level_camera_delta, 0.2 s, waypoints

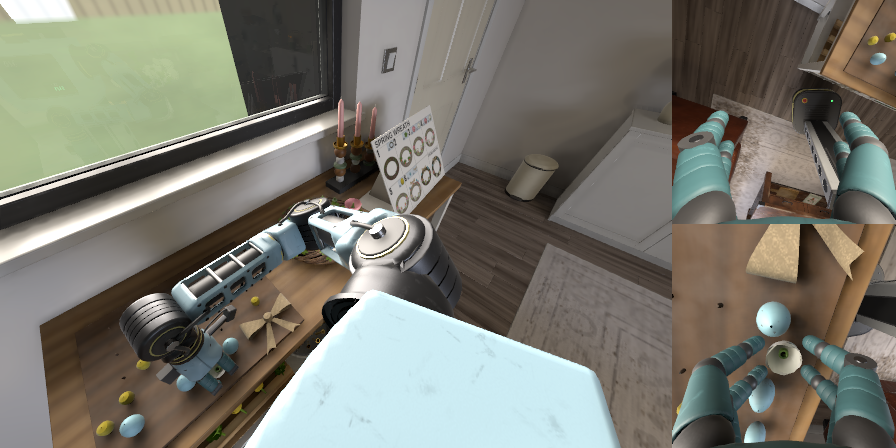R -250 551 127, 0 100 0, 83 0 -56, 38, tips 19 -27 131, 19 27 131, -19 27 131, -19 -27 131. L -389 300 -248, 0 100 0, 39 0 92, 112, tips 19 66 131, 19 -66 131, -19 -66 131, -19 66 131. Base. Head -67 45. Camera 582, 0 71 70, 100 0 0

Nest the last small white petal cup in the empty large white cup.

R499499500500500500486t500507500i500492500m500493500r500507500 L500500500500500500500 B500500500 E501500
